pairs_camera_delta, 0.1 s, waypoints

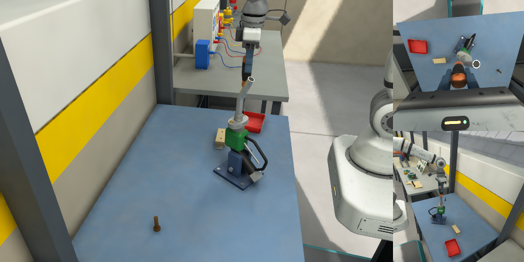R 158 -198 933, -1 83 56, -17 55 -82, 32. Base. Camera 744, 0 -84 -55

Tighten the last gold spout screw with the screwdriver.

position x=+0 y=+2 z=+2 rotation rx=-0.1 ry=+0.1 rz=+0.0 grip=-9 | base forward=-1 left=+0 turn_left=+0.0
